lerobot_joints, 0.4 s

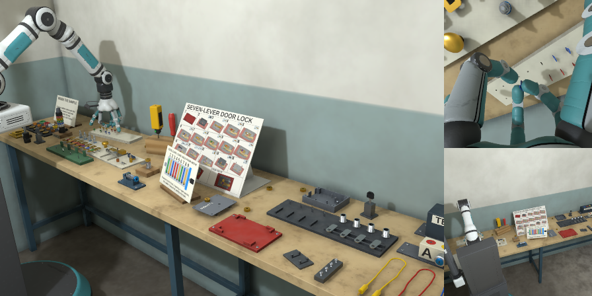R joints 5 47 96 0 37 -2, 620 -45 77, 0 0 -100, 100 -6 0, 11, tips 0 -14 131, 106 -34 134, 8 11 132, -8 11 132, -106 -35 134. Torso joints 748. Base. Camera -875 -1740 750, 77 53 -35, 55 -83 -5
{"j1.pos": 4.8, "j2.pos": 46.7, "j3.pos": 96.2, "j4.pos": 0.2, "j5.pos": 36.8, "j6.pos": -1.6, "grip.pos": 7, "thumb_x.pos": 0.0, "thumb_y.pos": -13.5, "thumb_z.pos": 131.4, "index_x.pos": 106.2, "index_y.pos": -34.5, "index_z.pos": 134.4, "middle_x.pos": 7.9, "middle_y.pos": 10.6, "middle_z.pos": 131.7, "ring_x.pos": -8.4, "ring_y.pos": 11.2, "ring_z.pos": 131.8, "little_x.pos": -106.4, "little_y.pos": -34.8, "little_z.pos": 134.3, "t1.pos": 748.4, "forward.pos": 0.0, "left.pos": 0.0, "turn_left.pos": 0.0}

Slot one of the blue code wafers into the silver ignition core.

{"j1.pos": 13.8, "j2.pos": 39.9, "j3.pos": 106.3, "j4.pos": 0.3, "j5.pos": 33.6, "j6.pos": -10.0, "grip.pos": 7, "thumb_x.pos": 0.0, "thumb_y.pos": -13.4, "thumb_z.pos": 131.3, "index_x.pos": 105.3, "index_y.pos": -34.4, "index_z.pos": 135.6, "middle_x.pos": 7.5, "middle_y.pos": 10.4, "middle_z.pos": 131.6, "ring_x.pos": -8.6, "ring_y.pos": 11.7, "ring_z.pos": 131.8, "little_x.pos": -105.4, "little_y.pos": -34.4, "little_z.pos": 135.1, "t1.pos": 748.3, "forward.pos": 0.0, "left.pos": 0.0, "turn_left.pos": 0.0}
